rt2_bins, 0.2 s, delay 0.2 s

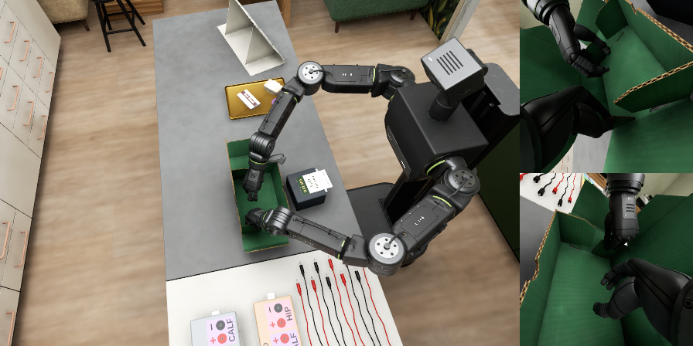R 626 -10 54, 0 0 -100, 57 82 0, 31, tips 12 19 104, 20 62 105, 5 63 105, -8 33 55, -18 33 50. L 657 116 51, 31 15 -94, -34 94 4, 0, tips 9 -35 104, 14 -43 104, 5 -38 53, -9 -36 47, -18 -36 43. Base. Camera 680 547 1156, -6 -50 -86, -98 20 -4

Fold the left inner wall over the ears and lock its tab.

0 118 99 133 109 109 145 188 128 131 128 128 125 128 128 126 128 128 129 128 128 128 128 128 128 128 128 128 128 255 128 128 128 128 128 128 128 128 128 128 128 128 128 128 128 128 128 128
